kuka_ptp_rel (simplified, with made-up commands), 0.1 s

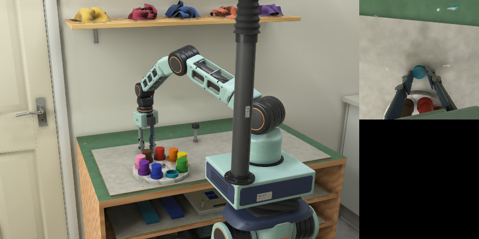R joints -28 63 -16 63 16 56 -8, 627 218 894, -1 -1 -100, 34 -94 0, 40. Torso joints 439. Base. Camera -1021 667 1607, 89 -33 -32, -35 -94 0

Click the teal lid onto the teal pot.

PTP_REL {A1 0.15, A2 -0.56, A3 -0.01, A4 0.60, A5 -0.06, A6 -0.05, A7 -0.26}
GRIP(25.6)
